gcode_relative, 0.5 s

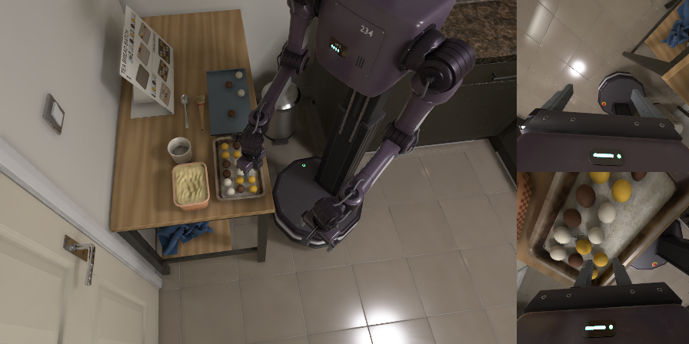R 403 -113 862, 2 -2 -100, -99 -10 -2, 36. L 423 241 911, 0 0 -100, 0 -100 0, 110. Base. Camera 824 379 2014, -33 -36 -87, -74 68 1

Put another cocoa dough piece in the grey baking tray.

T1 G91 G1 X-49.9 Y-97.0 Z4.1 A-6.1 B-6.9 C16.2 S44.2
T2 G91 G1 X-0.4 Y-0.5 Z0.3
